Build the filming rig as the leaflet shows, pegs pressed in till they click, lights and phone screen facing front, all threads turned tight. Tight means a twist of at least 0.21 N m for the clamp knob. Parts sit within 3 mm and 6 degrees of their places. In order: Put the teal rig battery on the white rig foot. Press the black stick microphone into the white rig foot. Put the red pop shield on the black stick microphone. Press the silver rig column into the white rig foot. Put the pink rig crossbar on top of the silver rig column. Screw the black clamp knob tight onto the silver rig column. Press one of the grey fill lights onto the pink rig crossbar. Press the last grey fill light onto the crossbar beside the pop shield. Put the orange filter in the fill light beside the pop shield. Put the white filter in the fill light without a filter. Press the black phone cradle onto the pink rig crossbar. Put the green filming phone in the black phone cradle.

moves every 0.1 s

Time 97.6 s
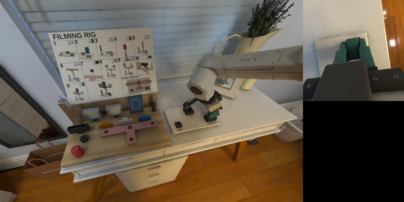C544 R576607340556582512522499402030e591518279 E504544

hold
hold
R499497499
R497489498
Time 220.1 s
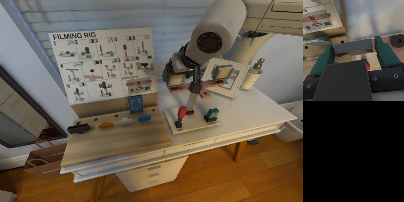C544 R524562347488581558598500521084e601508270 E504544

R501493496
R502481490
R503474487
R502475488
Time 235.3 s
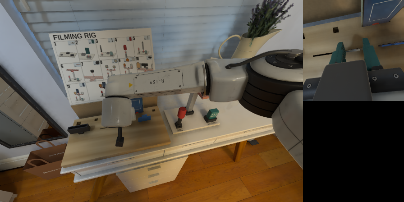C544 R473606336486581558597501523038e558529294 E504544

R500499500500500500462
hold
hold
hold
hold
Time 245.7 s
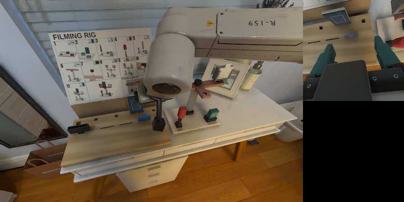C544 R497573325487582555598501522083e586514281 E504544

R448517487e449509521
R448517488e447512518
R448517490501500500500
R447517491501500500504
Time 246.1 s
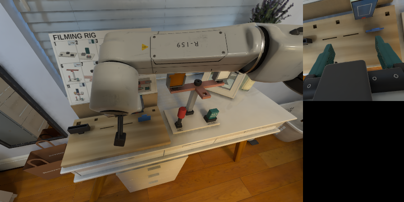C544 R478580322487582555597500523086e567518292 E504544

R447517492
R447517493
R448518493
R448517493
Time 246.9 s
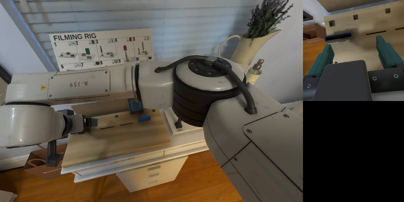C544 R436595317487582556597500523090e523531290 E504544

R471514499
R484511502
R494505503
R498501502
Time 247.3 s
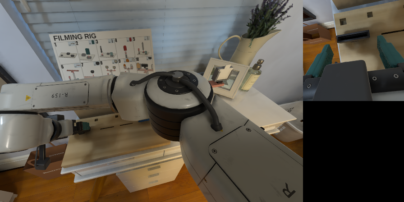C544 R426601317487582556597500523094e514534287 E504544

hold
R500500500
hold
hold
R500506504
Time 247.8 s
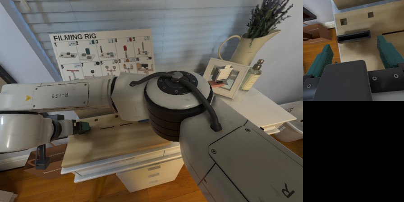C544 R425601317487582556597500523094e514534287 E504544

R499513508
R498519511
R497520512
R497518512
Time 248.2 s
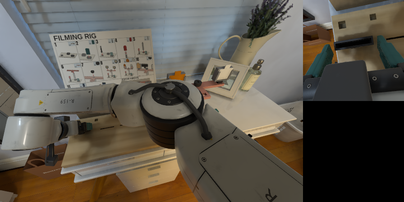C544 R425609322487582556597500523094e512539286 E504544

R498514509
R499507505
hold
hold
R500499500500501500473
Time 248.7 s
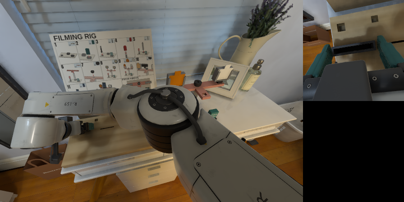C544 R424612324487582556597500523094e511541285 E504544

hold
hold
hold
hold
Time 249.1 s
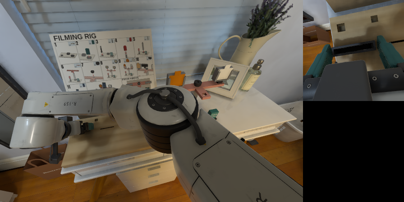C544 R424612324487582556598500522089e511541285 E504544

hold
hold
hold
hold
hold
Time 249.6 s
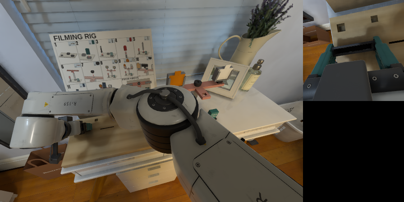C544 R424612324487582556598500522079e511541285 E504544

R500492499
R501485499
R506482500
R512483500
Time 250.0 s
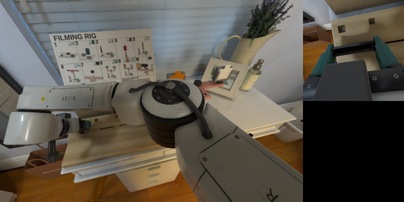C544 R425607324487582556598500522079e512538286 E504544

R526482499
R538482498
R548482499500500500500e549487516
R552482498
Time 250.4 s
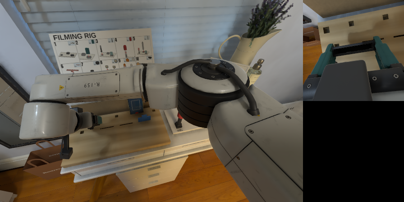C544 R439599323487581557597500522079e528532291 E504544

R555482498
R555481499
R554482499
R554482500e554487499
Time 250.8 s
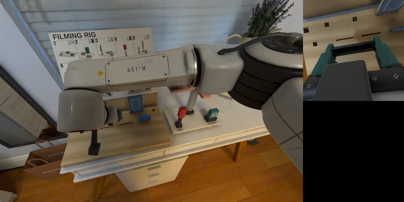C544 R462590321487581557598500521079e547524291 E504544

R554482501
R555482502
R554482504500499500500
R554482505
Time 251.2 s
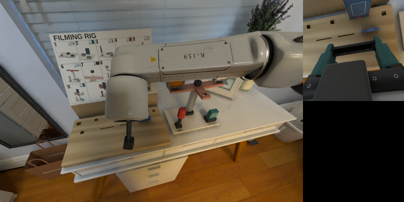C544 R488583324486581557597500523079e574519291 E504544

R553482507
R553482508e552490476
R553482510e548493474
R553481512
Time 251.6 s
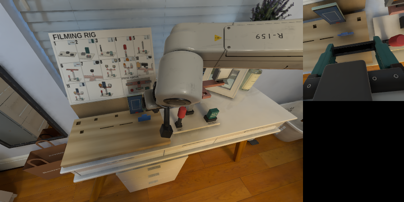C544 R507576325487581557598500522079e592514277 E504544

R551481513
R551482514
R551482515
R550482515
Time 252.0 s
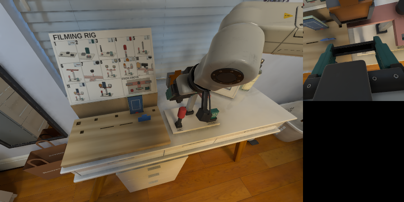C544 R532568334486581556597500523079e612510268 E504544

R549484516e527501472
R547485515e524504474
R544487514e520505477
R539490512e516505481
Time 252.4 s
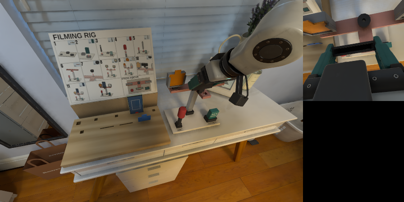C544 R548562337487582556598500522079e619511253 E504544

R526498508500500500500
R513505504
R504506501
R502502500
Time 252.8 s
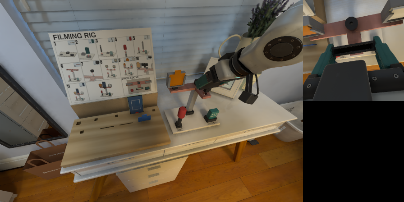C544 R553563339487582556597500522079e622514249 E504544

hold
R500500500
R499501500
R499504501499501499500
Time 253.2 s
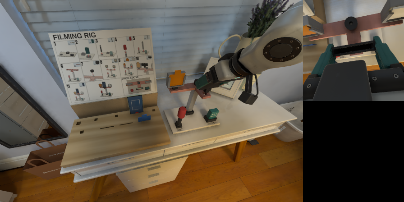C544 R553564339487582556598500522079e622514250 E504544

R499508501
R499509501
R500508500
hold
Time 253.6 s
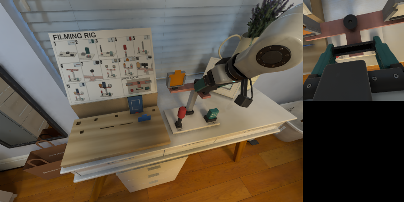C544 R553567339488582556598500521079e621515251 E504544

R500501500
hold
hold
R500503500
R500507500
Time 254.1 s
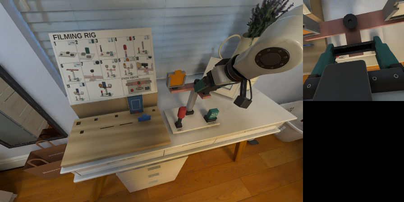C544 R553568339488582556598500521079e621515251 E504544

R500509500
R500512501
hold
R500512501
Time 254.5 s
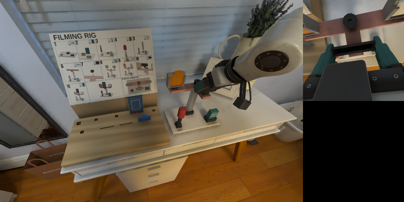C544 R549566338487582556597500523079e619513251 E504544

hold
hold
R500504501
R500499501
R500497500
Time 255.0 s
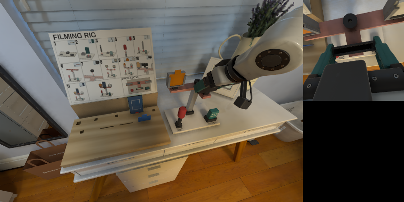C544 R553568339488582556598500521079e622516250 E504544

hold
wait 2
R500499500500500500500
hold
hold
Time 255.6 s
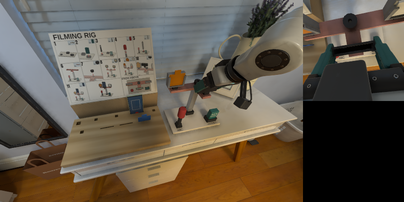C544 R553568339488582556598500521079e622516250 E504544

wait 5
R500500500500500500515
hold
hold
hold
hold
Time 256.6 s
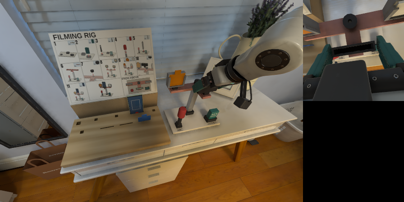C544 R553568339488582556598500521091e622516251 E504544

hold
R500497498
R501487495499500500500
R502477491
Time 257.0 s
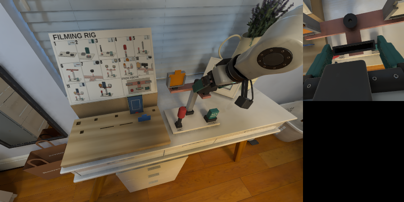C544 R553566338488582556598500521094e622514250 E504544

R502475490
R502480492
R501489495
R501496498
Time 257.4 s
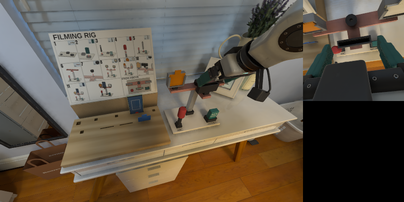C544 R554558335488582556598500521094e623510247 E504544

hold
hold
R494497496
R487495492
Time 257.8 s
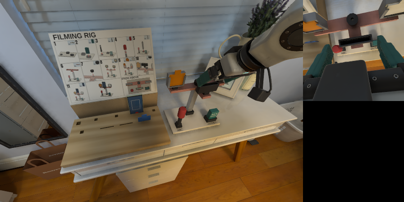C544 R553558334488582556598500521094e622509247 E504544

R473495489501500500500
R462498487501500500497
R453500486
R451503486500500500496
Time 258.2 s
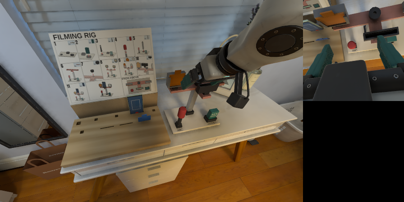C544 R539557329488582556598500521094e616504253 E504544

R450509490501500500500
R450515495
R451522500501500500500
R454526503
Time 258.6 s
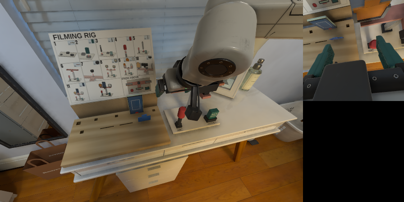C544 R515564327488581558598499521090e602503267 E504544

R457530507e463519532
R459531509501500501497
R461534511
R462533512
